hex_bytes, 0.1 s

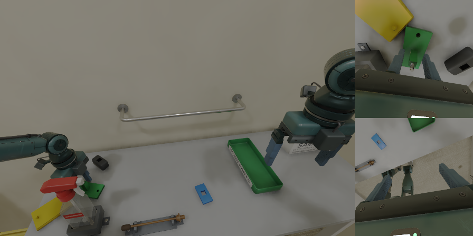R 271 308 254, 0 100 0, 100 0 0, 110. L -344 567 351, 13 99 -4, 16 2 99, 42. Base. Head 0 37. Camera 1403, 0 60 80, 100 0 0

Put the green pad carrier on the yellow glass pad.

80080080080080080000080580A8188008008009DF800800800800800
